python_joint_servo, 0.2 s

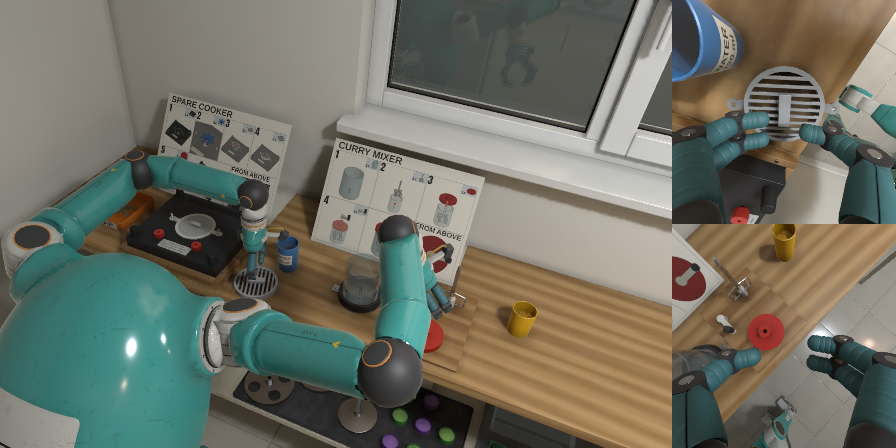R joints 99 138 -60 128 -86 76 -22, 381 -521 200, 33 -33 -88, -71 -70 0, 45, tips 0 -32 130, 12 31 131, -12 30 131. L joints 120 30 -74 96 -88 92 -69, 442 -67 53, 0 1 -100, -95 -33 0, 29, tips 0 23 129, 12 -22 131, -12 -23 130. Torso joints 336. Base. Camera -462 -585 1043, 74 25 -63, 36 -93 6
right.servo_j([1.722, 2.402, -1.054, 2.229, -1.506, 1.334, -0.383])
right.gripper.move(0.045)
right.move_thumb(0.000, -0.032, 0.130)
right.move_index(0.012, 0.031, 0.131)
right.move_middle(-0.012, 0.030, 0.131)
left.servo_j([2.088, 0.529, -1.286, 1.671, -1.541, 1.604, -1.211])
left.gripper.move(0.029)
left.move_thumb(0.000, 0.023, 0.129)
left.move_index(0.012, -0.022, 0.131)
left.move_middle(-0.012, -0.023, 0.130)
torso.move(0.336)
base.move(0.000, 0.000, 0.000)

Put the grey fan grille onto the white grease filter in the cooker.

right.move_index(0.012, 0.030, 0.131)
right.move_middle(-0.012, 0.031, 0.131)
left.servo_j([2.060, 0.520, -1.306, 1.666, -1.572, 1.581, -1.216])
left.move_thumb(0.000, 0.024, 0.129)
